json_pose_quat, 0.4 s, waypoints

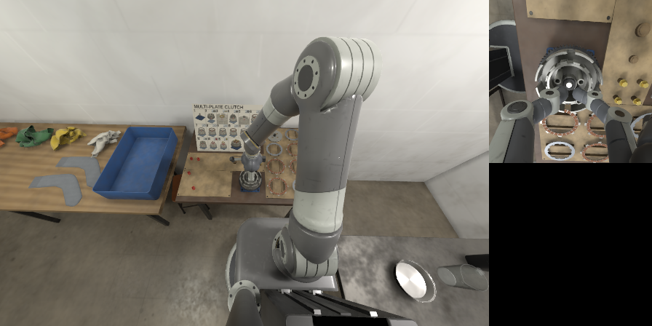R 441 136 111, 0 0 -100, 100 0 0, 6, tips 0 -16 176, 30 124 157, 0 13 178, -30 124 157. Camera 11 159 874, 55 1 -84, 3 -100 0
{"arm": {"position": [0.441, 0.136, 0.111], "rotation": [0.001, 0.706, 0.708, -0.003], "gripper": 0.006, "thumb": [0.000, -0.016, 0.176], "index": [0.030, 0.124, 0.157], "middle": [0.000, 0.013, 0.178], "ring": [-0.030, 0.124, 0.157]}}

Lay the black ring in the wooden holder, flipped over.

{"arm": {"position": [0.441, 0.136, 0.093], "rotation": [0.001, 0.706, 0.708, -0.002], "middle": [0.000, 0.014, 0.178]}}
